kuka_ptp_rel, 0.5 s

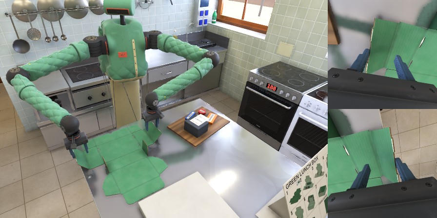R joints 82 63 -94 96 86 -78 25, 780 -455 68, -1 3 -100, 16 -99 -3, 62. L joints 89 28 -105 105 85 -73 -92, 707 -9 66, 0 -3 -100, 16 -99 3, 62. Torso joints 763. Base. Camera 1715 -340 938, -76 31 -57, 37 93 1

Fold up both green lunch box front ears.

R: PTP_REL {A1 0.75, A2 4.73, A3 -1.34, A4 6.18, A5 -0.79, A6 0.85, A7 1.86}
R: GRIP(60.2)
L: PTP_REL {A1 0.72, A2 1.03, A3 -0.92, A4 6.12, A5 -1.68, A6 0.18, A7 5.31}
L: GRIP(59.5)
SET_base({forward 0.1, left -0.2, turn_left -0.08})
